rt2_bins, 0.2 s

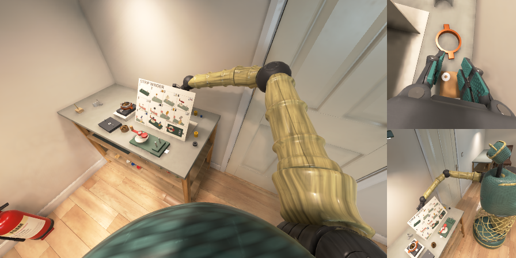R 1012 -56 68, 41 42 -81, 71 -70 0, 40. Base. Camera 130 -17 635, 69 -14 -71, -20 -98 0

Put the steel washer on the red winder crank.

0 128 128 128 128 128 128 164 128 128 128
